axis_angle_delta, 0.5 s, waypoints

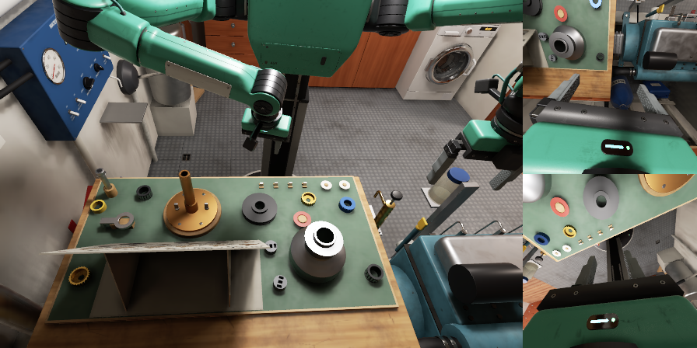R 423 -77 1150, -25 3 -97, -14 -99 1, 52. L 611 302 1294, 0 0 -100, 0 100 0, 110. Base. Camera 980 -78 1685, -65 0 -76, -7 100 6

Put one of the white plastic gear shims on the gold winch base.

right position: -4.1 14.1 -11.9; rotation: 0.19 0.86 -0.47 18.9
left position: 0.0 0.0 0.0
base: 0.0 0.0 0.0
